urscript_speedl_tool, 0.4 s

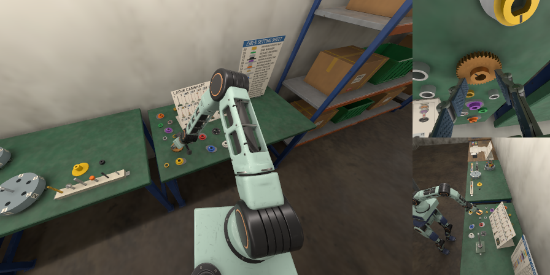R -202 765 554, -43 82 39, -67 0 -74, 56. Base. Camera 803, 0 78 63, 100 0 0

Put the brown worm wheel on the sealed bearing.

speedl(in_tool([0.001, 0.000, 0.001, 0.00, 0.00, 0.00]), a=5)
rq_move(255)
set_base([0.000, 0.000, 0.000])
